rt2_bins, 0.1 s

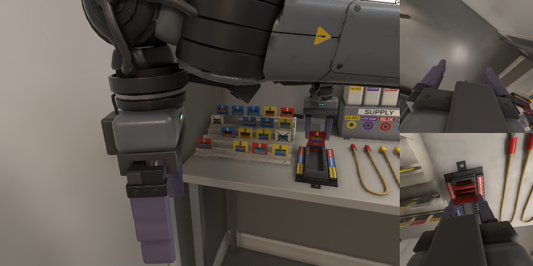R 140 -371 79, 1 0 -100, -93 36 -1, 50. L 539 199 221, 0 0 -100, 0 -100 0, 94. Base. Camera 487 438 397, 4 -94 -34, -100 -2 -6

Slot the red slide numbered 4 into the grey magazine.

0 128 128 126 128 128 128 126 128 128 128 128 128 128 0 128 128 128
